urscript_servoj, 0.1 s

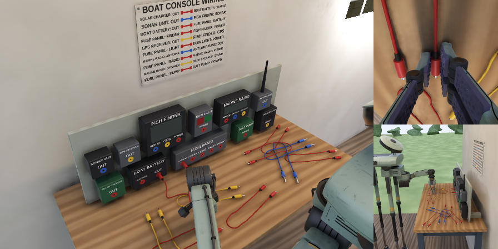R joints -100 83 78 130 -101 -95 66, 536 165 21, 6 -22 -97, 99 -11 9, 12. Torso joints 610. Base. Camera 52 596 853, 67 -48 -56, -58 -82 1
servoj([-1.7428, 1.4446, 1.3533, 2.2649, -1.7700, -1.6519, 1.1541])
rq_move(230)
set_torso([0.610])
set_base([0.000, 0.000, 0.0000])

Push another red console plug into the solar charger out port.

servoj([-1.7270, 1.4651, 1.3119, 2.2375, -1.8077, -1.6746, 1.1465])
rq_move(255)
